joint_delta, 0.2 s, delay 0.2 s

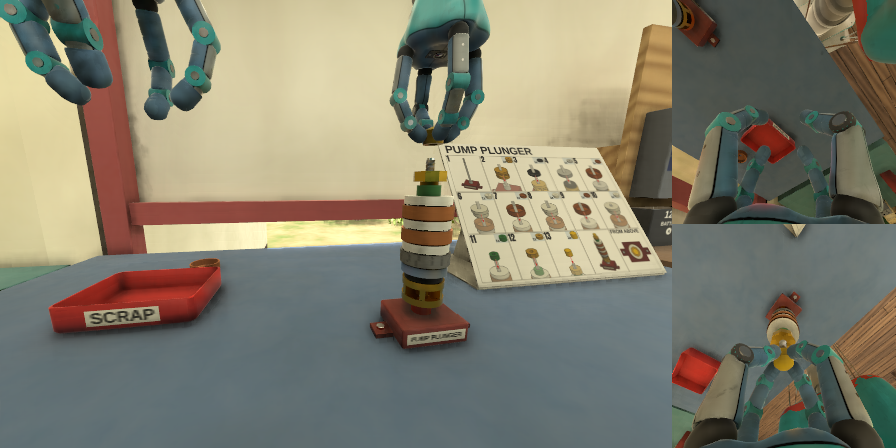R joints 119 40 -81 85 -62 93 60, 449 -55 235, 0 0 -100, -98 -18 0, 14, tips 0 -14 122, 14 0 122, 0 14 122, -14 0 122. L joints 110 67 -64 123 -56 98 -75, 324 179 244, 0 0 -100, -94 -34 0, 49, tips 0 31 123, 31 0 123, 0 -31 123, -31 0 123. Torso joints 331. Base. Head 8 10. Camera 170 13 178, 98 14 -17, 14 -99 0

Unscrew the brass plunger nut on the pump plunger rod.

R492585491538503512453486t500521486i469500477m500470477r532500476 L498499499501498498500501t500501500i500500500m500500500r500500500 T502
